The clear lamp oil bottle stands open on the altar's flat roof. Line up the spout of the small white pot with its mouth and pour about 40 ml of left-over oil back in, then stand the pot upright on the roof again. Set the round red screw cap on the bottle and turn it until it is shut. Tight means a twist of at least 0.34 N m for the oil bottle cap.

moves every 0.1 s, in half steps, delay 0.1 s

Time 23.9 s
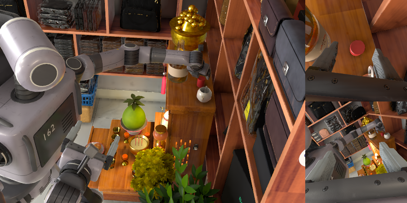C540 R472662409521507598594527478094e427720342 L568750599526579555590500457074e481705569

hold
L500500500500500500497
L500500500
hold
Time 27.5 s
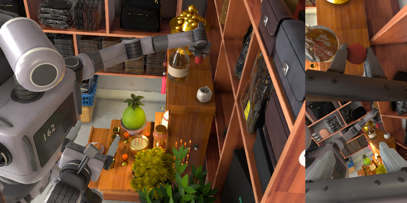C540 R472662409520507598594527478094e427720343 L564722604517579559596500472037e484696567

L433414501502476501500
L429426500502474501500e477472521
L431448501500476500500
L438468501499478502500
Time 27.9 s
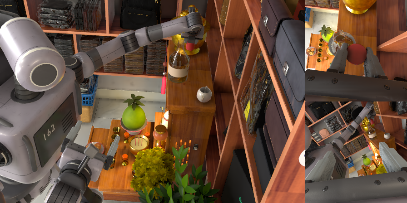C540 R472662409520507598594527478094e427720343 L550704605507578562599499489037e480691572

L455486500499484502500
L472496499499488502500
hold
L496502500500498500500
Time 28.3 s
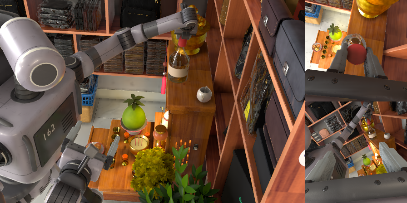C540 R472662409520507598594527478094e427720343 L541701605500579561600500500037e476690575

hold
L500500500
L501500503
L501500510
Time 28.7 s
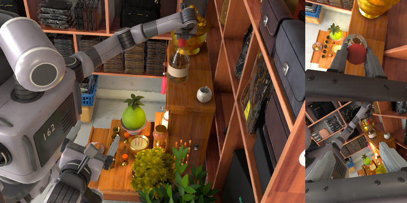C540 R472662409521507598594527478094e427720343 L541702605500579562600500500037e476690575

L500500519500502500500
L499502535502502501500
L499504547502502501500
L499508547502502501500
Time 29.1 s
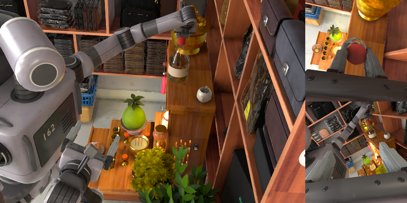C540 R472662409521507598594527478094e426720343 L541702610500579562600501499037e476690576

L499510539
L500516523
L501520510
L502518501
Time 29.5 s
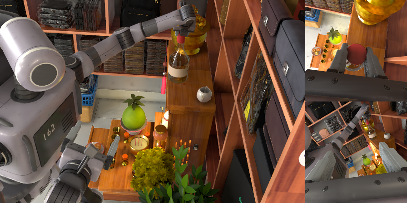C540 R472662409521507598594527478094e426720343 L541705617500578562600501498037e475690576

L500514500
hold
hold
hold
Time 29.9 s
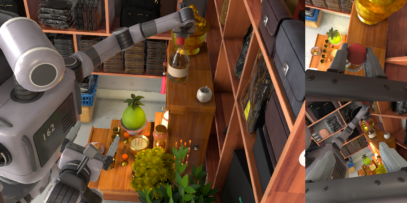C540 R472662409521507598594527478094e426720343 L541707617501578562600501498037e474691577

hold
hold
hold
hold
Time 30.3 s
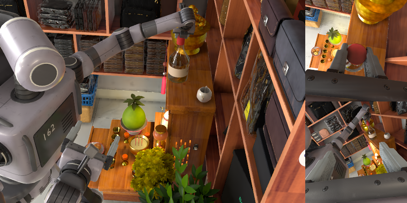C540 R472662409521507598594527478094e426720343 L541707617500578562600501498037e474691577

hold
hold
hold
hold
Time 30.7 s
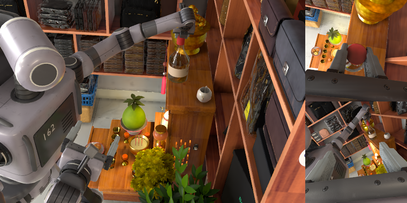C540 R472662409521507598594527478094e427720343 L541707617500578562600501498037e474691577

hold
hold
hold
hold
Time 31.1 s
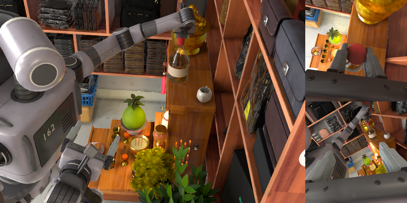C540 R472662409521507598594527478094e427720343 L541707617500578562600501498037e474691577

hold
hold
hold
hold
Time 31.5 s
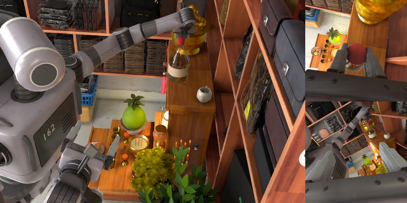C540 R472662409521507598594527478094e427720343 L541707617500578562600501498037e474691577

hold
hold
hold
L502496501
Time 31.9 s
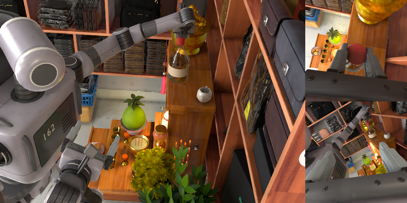C540 R472662409521507598594527478094e427720343 L541707617500578562600501498037e474691577

L503492499
L504492498
L503496499
L502500501
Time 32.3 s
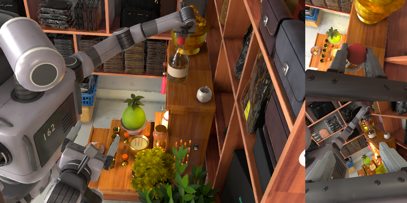C540 R472662409521507598594527478094e427720343 L542706617501579562600500498037e474690577

L500502500
L500506500
L502508501
hold
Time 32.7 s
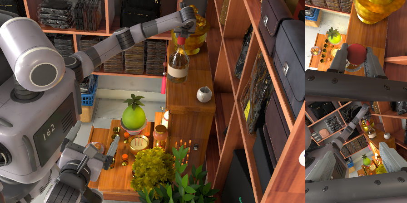C540 R472662409521507598594527478094e427720343 L542706617501578562600500498037e475690576

hold
hold
L503510502501512503500
L503510502501524503500
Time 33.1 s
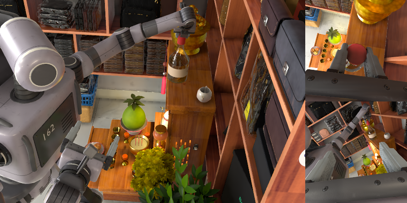C540 R472662409521507598594527478094e426720343 L542706616501578562600500498037e475690576

L503510502499536502500
L506512501499544502500
L507512500501552503500
L507512500501554503500
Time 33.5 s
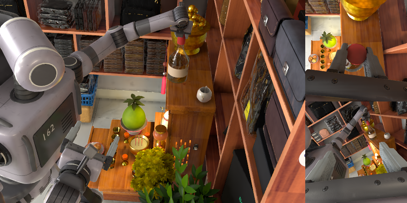C540 R472662409521507598594527478094e426720343 L542706616515578560597500476037e468691581

L507512500501556503500
L507512500501556503500
L507512500501556503500
L507512500501556503500
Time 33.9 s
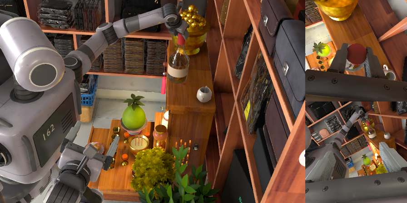C540 R472662409520507598594527478094e426720343 L543706616539578549578500437037e456691587

L506512499501556503500e461502513
L506512499501556503500e468506510
L506514499501556503500e477506507
L505514496501556503500
